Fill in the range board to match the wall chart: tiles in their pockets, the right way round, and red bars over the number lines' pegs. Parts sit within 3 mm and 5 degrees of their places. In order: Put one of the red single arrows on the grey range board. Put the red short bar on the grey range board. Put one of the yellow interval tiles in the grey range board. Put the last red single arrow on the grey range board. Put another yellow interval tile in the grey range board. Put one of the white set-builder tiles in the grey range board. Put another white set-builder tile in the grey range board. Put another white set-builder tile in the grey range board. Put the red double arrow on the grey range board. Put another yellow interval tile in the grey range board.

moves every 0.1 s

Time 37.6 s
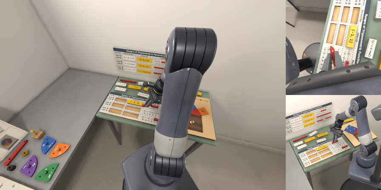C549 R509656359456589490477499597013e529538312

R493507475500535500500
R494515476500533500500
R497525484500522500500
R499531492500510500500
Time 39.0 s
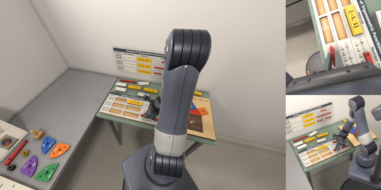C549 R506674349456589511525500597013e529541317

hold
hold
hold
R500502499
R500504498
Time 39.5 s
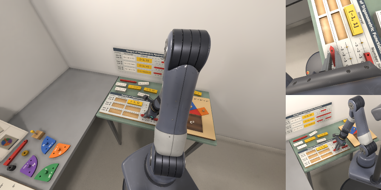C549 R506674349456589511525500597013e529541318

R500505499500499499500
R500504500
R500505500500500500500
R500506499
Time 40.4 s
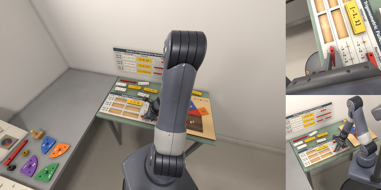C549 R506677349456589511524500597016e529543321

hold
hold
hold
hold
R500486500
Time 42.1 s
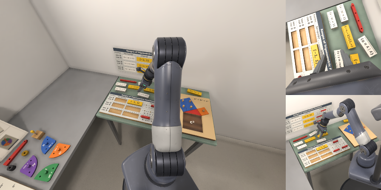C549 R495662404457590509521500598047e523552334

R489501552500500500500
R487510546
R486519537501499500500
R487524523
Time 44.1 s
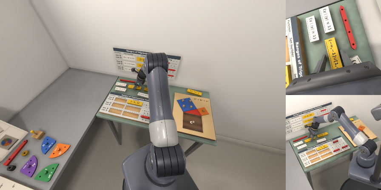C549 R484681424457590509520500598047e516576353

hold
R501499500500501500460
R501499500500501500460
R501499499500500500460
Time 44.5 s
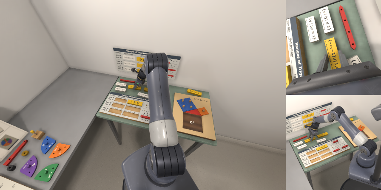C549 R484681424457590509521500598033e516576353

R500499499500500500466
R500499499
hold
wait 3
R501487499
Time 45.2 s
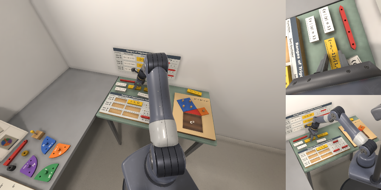C549 R484680424457590509521500598033e516576352

R501474499
R501462497
R500456491
R499464476499500500500
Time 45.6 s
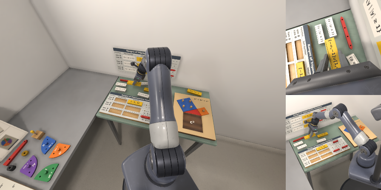C549 R484664421457590509521500598033e517567347

R498477460
R498491451498500500500
R497496449497501500500
R497499448
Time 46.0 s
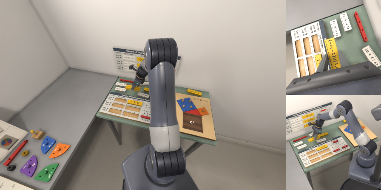C549 R483660400457590507522503597033e517553334

R498499447498500500500
R498498448497500500500
R498498448497501500500
R498499448498501500500
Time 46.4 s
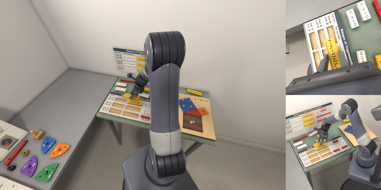C549 R482660377457590505523506597033e516544322

R498499449498501500500
R498502451497500500500
R498507454
R499518468499500500500
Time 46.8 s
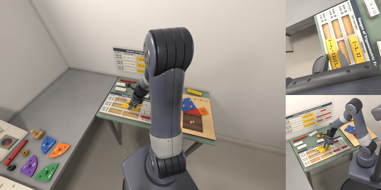C549 R481663357457590503524508597033e516539312

R499528481499501500500
R500528493
R501522498
R501512500
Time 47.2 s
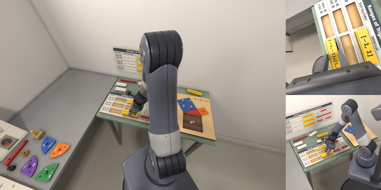C549 R480674354457590502525509597033e514543319

R501504500
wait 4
R500499500
hold
hold
R500502501
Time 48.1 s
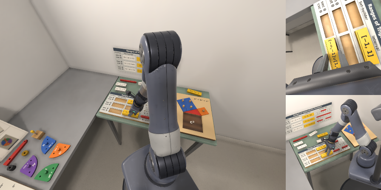C549 R480674354457590503525509597033e513544320

R500504501
R500504501
R500503500500499500500
R500502500
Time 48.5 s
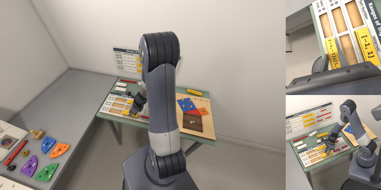C549 R480676355457590502524509597033e513545322

R499501501
R499501501505500500500
R500502500509500500500
R501504499507500500500
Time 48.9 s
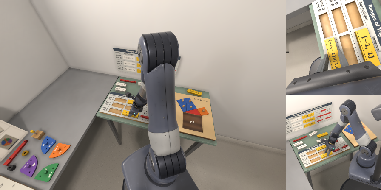C549 R480677355457590508524503597033e512545322

R501504499
hold
hold
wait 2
R501501499
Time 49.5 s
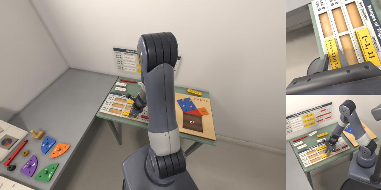C549 R480678355457590510524501597033e512545323

hold
hold
R501501499500500500510
hold
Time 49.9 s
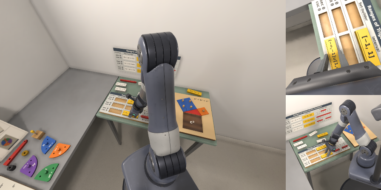C549 R480678355457589511524500597036e512545323

hold
hold
hold
hold
R500487500
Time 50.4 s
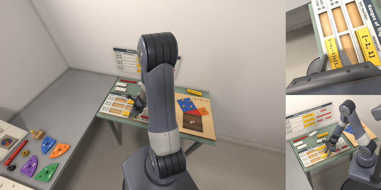C549 R480677355457590510524500597043e512545323

R501474502
R508467512500501500500
R516468524500502500503
R523479536500502500500
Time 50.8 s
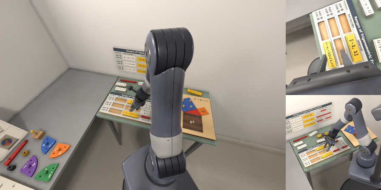C549 R485664362457590511526500597046e517539313

R527493542500502500500
R529500545500503499500
R530501546500503499500
R530500547500503499500
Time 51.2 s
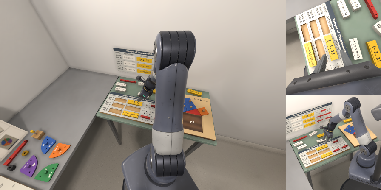C549 R498664382458590512530501596046e523543321

R529501545500503500500
R525508542
R518516537500502499500
R507522524
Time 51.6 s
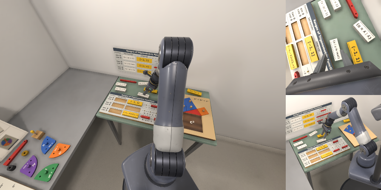C549 R507668399460591513533501595046e528552333

R499522510
R497513502
R498504500
hold
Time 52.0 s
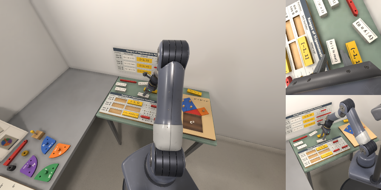C549 R506673401460591513533501594046e527556338

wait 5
R500499499
hold
hold
R497507501501500500500
R494514502
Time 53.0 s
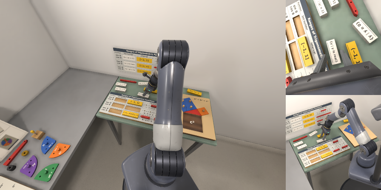C549 R506674401460590514533500594046e527557338

R493518502
R494516502
R496509501
hold
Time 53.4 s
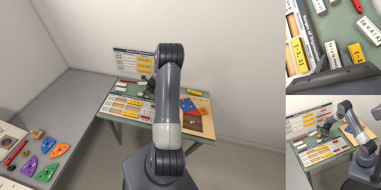C549 R503681402460590514533500594046e526561342

hold
R501500499500500500460
R501500499500500500460
R500499499500500500460
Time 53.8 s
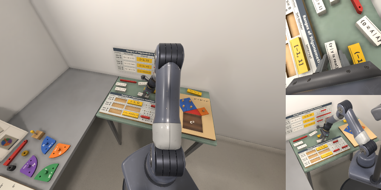C549 R503681402460590514533500594034e526561342

R500499499500500500463
hold
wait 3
R500486499
R500471499
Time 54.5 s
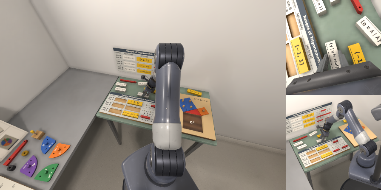C549 R503679402460590514533500594033e526560341

R496458497
R489455493499499500500
R474466484498498500500
R460484476498498500500
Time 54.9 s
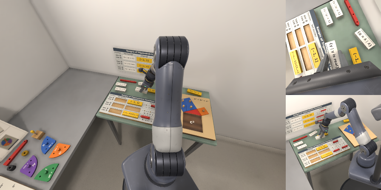C549 R497662399460591512532501595033e523550331

R453494472498498500500
R451497471497497501500
R453498472497497501500
R453499472497497500500
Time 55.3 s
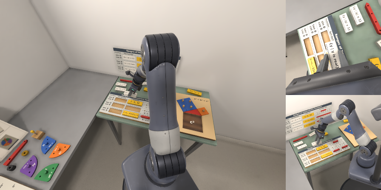C549 R476661386459591507528505596033e513547325

R454499472497497500500
R456503473497498501500
R467515480498498501500
R479526487
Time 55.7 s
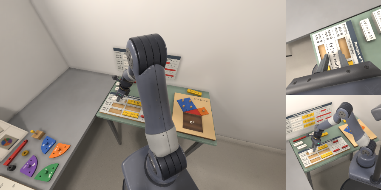C549 R458664376459591502525508597033e504547323

R491528494
R499524498500500500500
R501514499
hold
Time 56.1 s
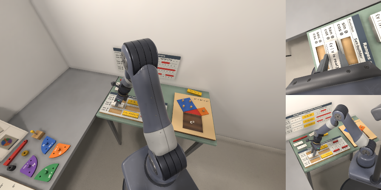C549 R455674374459591502524509597033e500552328

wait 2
R501499500
hold
R502499501
hold
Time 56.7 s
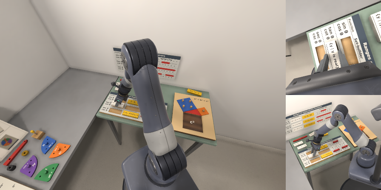C549 R456674374459591502524509597033e500552328

hold
hold
R500502499
R500504499
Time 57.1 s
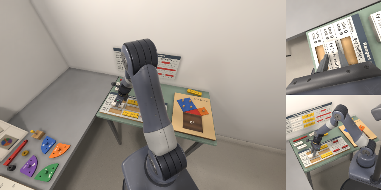C549 R456675374459591502524509597033e500552328

R500504500
R500502500
R500501501
R500500501
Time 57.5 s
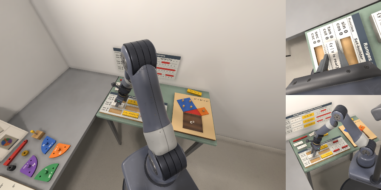C549 R455676375459591502524509597033e500553329

R500501500505500501500
R500503499509500501500
R501503499507500500500
R501503499
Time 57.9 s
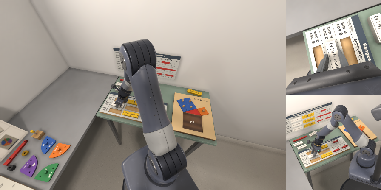C549 R455677375459590510524500597033e499553328

R501502499
hold
hold
hold
R501500499500500500510
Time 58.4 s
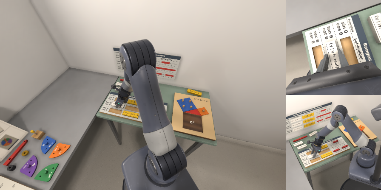C549 R455678375458590510524500597033e499553328

hold
hold
hold
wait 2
R501486500
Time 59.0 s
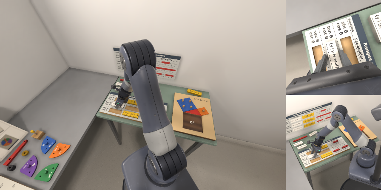C549 R455678374459590510524500597043e499553328

R501473502
R503467515
R504470530500500501504
R506481543
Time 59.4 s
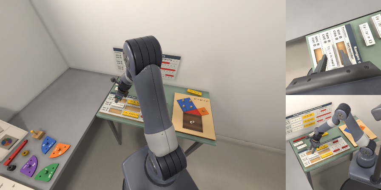C549 R456665381458590510524500597047e503549325

R507493551500499501500
R507500554
R507501555501499501500
R504507550
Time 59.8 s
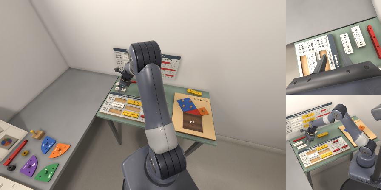C549 R459664404457590509523501597047e505558336

R501514544
R497520528
R495520511501500501500
R496513502
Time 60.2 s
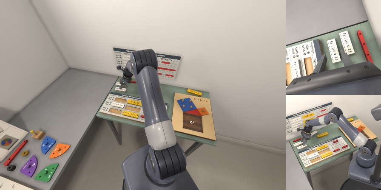C549 R458672417457590509522501597047e503569346

hold
hold
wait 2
R500499499
R500499498
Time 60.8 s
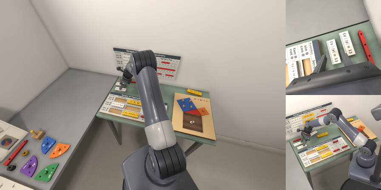C549 R458673417456589510523500597047e503570346

hold
hold
hold
R497507501
R493515502
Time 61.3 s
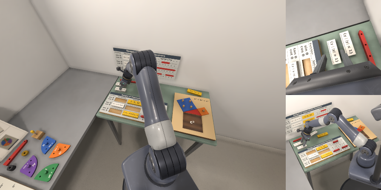C549 R457674417456589510523500597047e502571347

R492519502
R494516501
R497509500
R499502499
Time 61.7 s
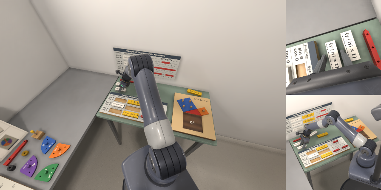C549 R454681418456589510522500597047e500576349

hold
R500499499500500500460
R501499500500500500460
R501499500500500500460
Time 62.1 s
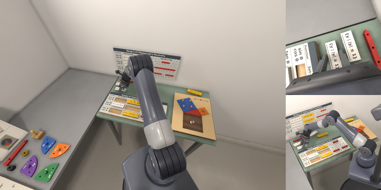C549 R454681418456589510522500597034e500576349

R501499499500500500466
hold
hold
hold
R500486500
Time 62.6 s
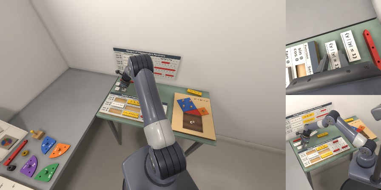C549 R454681418457590510522500597033e500576349

R500471499
R501458493
R501455485499500500500
R499466469498500500500
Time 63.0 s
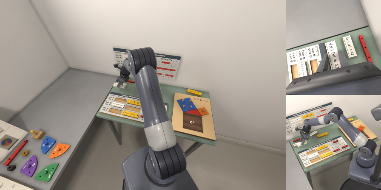C549 R454663413457590510523501597033e502566343

R498483453497500500500
R498494444497501500500
R499497443497501500500
R499499444497500499500
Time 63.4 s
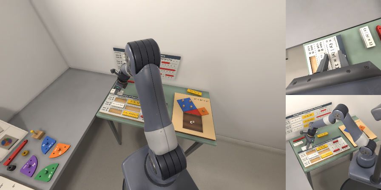C549 R453661390457590506524505597033e502553330

R498499443497500500500
R499499443497500500500
R499502446497500500500
R499514459
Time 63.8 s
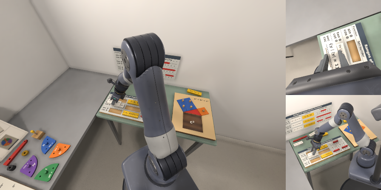C549 R452662369457590504524508597033e502545318

R500526473498500500500
R501529487
R501525496
R501514499
